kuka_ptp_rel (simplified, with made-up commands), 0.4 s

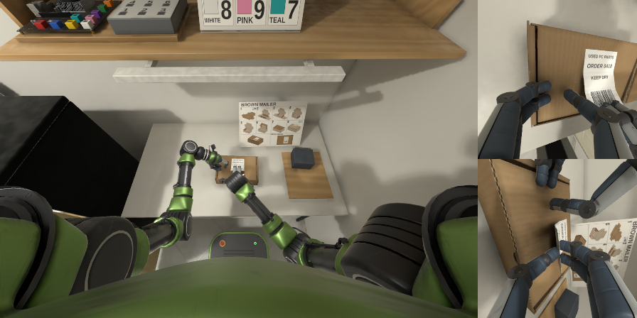R joints -41 -5 102 -10 -86 42, 486 7 119, 82 -2 -57, 57 -1 82, 0, tips 0 -4 145, 12 9 146, -12 9 147. L joints 2 9 83 60 -94 86, 521 96 99, 4 -34 -94, -6 -94 34, 18, tips 0 18 145, 12 -18 147, -12 -17 147. Torso joints 735. Base. Head 0 60. Camera 97 -1 925, 50 0 -87, 0 -100 0

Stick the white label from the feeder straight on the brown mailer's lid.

R: PTP_REL {A1 1.48, A2 1.55, A3 -1.68, A4 3.42, A5 -2.95, A6 -1.53}
L: GRIP(33.8)
